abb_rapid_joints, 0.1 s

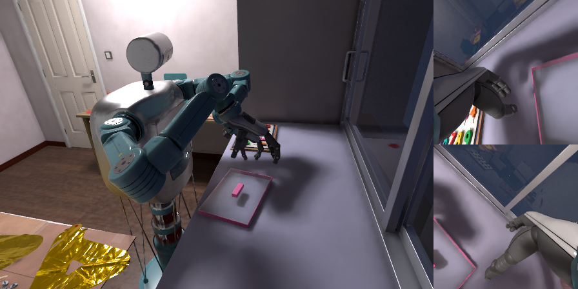R joints 97 52 -63 117 -108 98 -122, 471 -227 246, 0 0 -100, 100 0 0, 96, tips 15 -12 123, 21 106 124, 4 106 125. L joints 100 22 -102 122 58 -98 121, 419 72 65, -1 0 -100, -94 -34 1, 30, tips 15 -24 125, 22 -69 126, 5 -69 126. Torso joints 382. Base. Camera 554 -868 622, -25 85 -46, 97 25 -7
T_ROB_R: MoveAbsJ [97.1,52.2,-62.7,116.9,-108.4,98.3,-121.6], vmax, fine, tool0;
T_ROB_R: g_MoveTo 96.0;
T_ROB_R: Set_thumb [15.0,-12.0,123.1];
T_ROB_R: Set_index [21.2,105.6,124.3];
T_ROB_R: Set_middle [4.0,106.3,125.3];
T_ROB_L: MoveAbsJ [100.0,21.5,-101.8,122.2,57.9,-98.2,120.7], vmax, fine, tool0;
T_ROB_L: g_MoveTo 29.7;
T_ROB_L: Set_thumb [15.4,-24.4,124.5];
T_ROB_L: Set_index [21.7,-68.8,125.6];
T_ROB_L: Set_middle [4.6,-69.4,125.6];
Set_torso [381.6];
Set_base [0.0,0.0,0.0];

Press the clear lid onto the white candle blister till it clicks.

T_ROB_R: MoveAbsJ [97.2,52.3,-62.6,116.9,-108.3,98.3,-121.6], vmax, fine, tool0;
T_ROB_L: MoveAbsJ [99.9,14.4,-101.1,117.7,56.8,-94.4,115.8], vmax, fine, tool0;
T_ROB_L: g_MoveTo 29.8;
T_ROB_L: Set_thumb [15.6,-24.6,124.6];
T_ROB_L: Set_index [21.6,-68.7,125.6];
T_ROB_L: Set_middle [4.7,-69.1,125.7];
